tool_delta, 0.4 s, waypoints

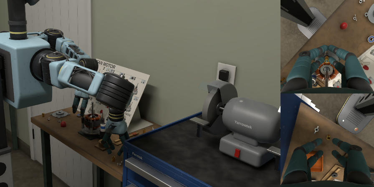R -74 662 1242, 0 100 0, -96 0 29, 24, tips 19 -20 131, 19 20 131, -19 20 131, -19 -19 131. L -260 595 1474, -21 98 1, 3 0 100, 0, tips 19 9 130, 19 -6 129, -19 -13 131, -19 10 131. Base. Camera 705, 1 32 95, 100 -3 0

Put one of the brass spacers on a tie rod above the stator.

R500500500500500500499t500500500i500500500m500500500r500500500 L498500507500500500500t500501500i500500500m500504498r500496498 B500500500
